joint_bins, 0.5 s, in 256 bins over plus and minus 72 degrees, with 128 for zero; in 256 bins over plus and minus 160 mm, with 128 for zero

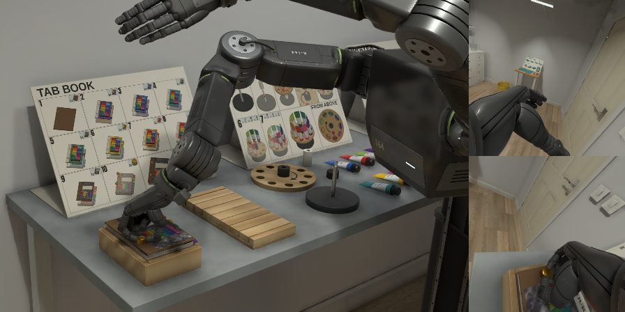R joints 99 11 -120 81 -115 69 -74, 611 -48 61, 0 0 -100, 90 -43 0, 4, tips 13 27 91, 15 50 91, 6 36 58, -8 33 52, -18 33 47. L joints 135 25 -105 89 -111 69 -38, 627 49 490, 66 -54 -53, -63 -77 0, 81, tips 13 10 103, 18 -89 104, 3 -90 105, -11 -90 102, -24 -88 86. Torso joints 707. Base. Camera 791 1031 643, -29 -89 -35, -95 30 4

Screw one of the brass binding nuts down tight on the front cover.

131 147 123 136 138 70 43 34 128 124 129 128 132 128 128 128 128 128 128 128 128 128 129 128 128 128 129 128 128 128 255 128 128 128 128 128 128 128 128 128 128 128 128 128 128 128 128 128 128 128
